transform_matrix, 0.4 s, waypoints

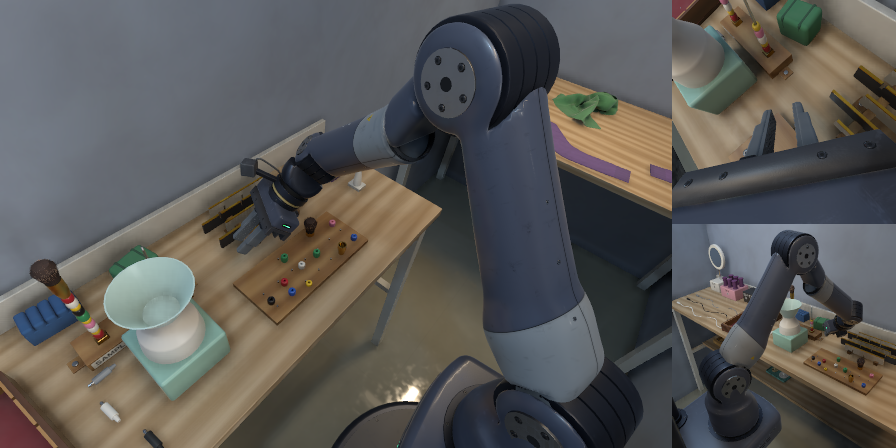R 590 -30 107, 37 55 -74, 83 -55 1, 24. Base. Camera 225 267 659, 33 -59 -73, -82 -56 8
matrix: 0.408 0.833 0.374 0.590 0.623 -0.554 0.552 -0.030 0.667 0.008 -0.745 0.107; gripper: 0.024
base: 0.000 0.000 0.000

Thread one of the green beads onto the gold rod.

matrix: 0.651 0.481 0.588 0.509 0.359 -0.877 0.319 -0.115 0.669 0.004 -0.743 0.075
